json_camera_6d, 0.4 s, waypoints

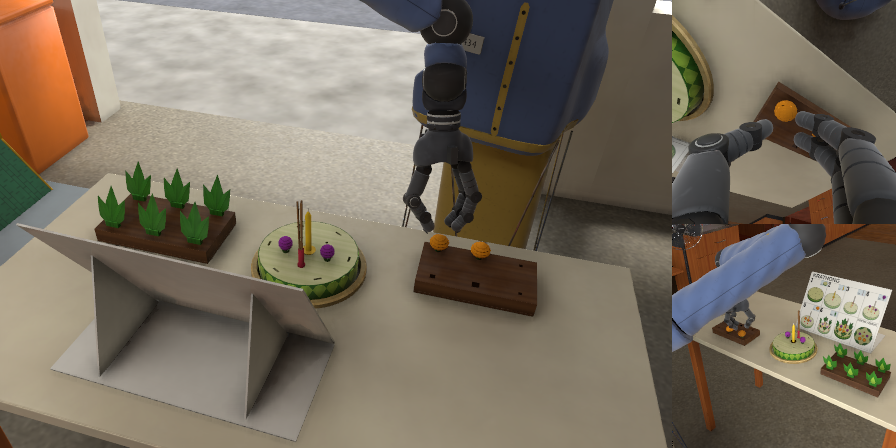R 202 -7 1075, 4 94 35, 97 -12 20, 28, tips 0 -26 176, 15 24 178, -15 25 178. Base. Camera 1542, 2 -80 -60
{"arm": {"position": [0.202, -0.007, 1.075], "rotation": [-0.232, -0.332, 0.914, 0.972, -0.122, 0.202], "gripper": 0.028, "thumb": [0.000, -0.026, 0.176], "index": [0.015, 0.024, 0.178], "middle": [-0.015, 0.025, 0.178]}, "base": [0.000, 0.000, 0.000]}

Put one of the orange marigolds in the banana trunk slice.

{"arm": {"position": [0.200, 0.023, 1.098], "rotation": [-0.231, -0.340, 0.912, 0.972, -0.125, 0.200], "gripper": 0.042, "thumb": [0.000, -0.033, 0.176], "index": [0.015, 0.031, 0.178], "middle": [-0.015, 0.032, 0.178]}, "base": [0.000, 0.000, 0.000]}
